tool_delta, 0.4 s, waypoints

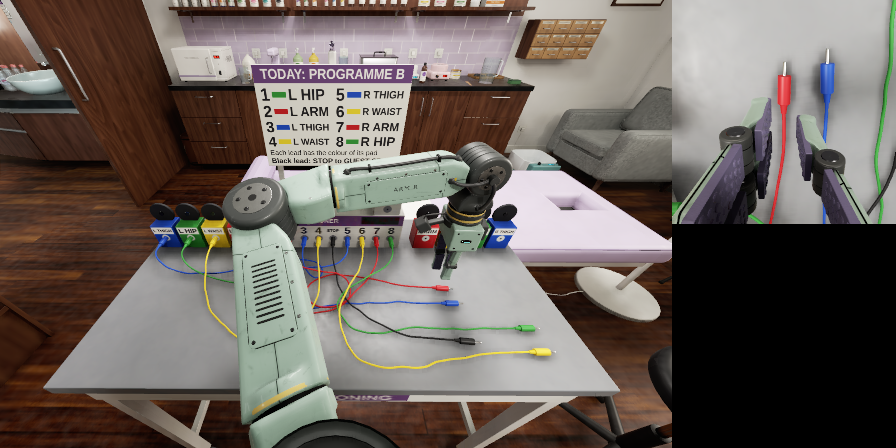R 246 432 376, 4 100 0, -9 0 -100, 18. Base. Head 0 39. Camera 512, 0 63 78, 100 0 0

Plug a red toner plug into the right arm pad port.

R498500558499499502500 B500500500
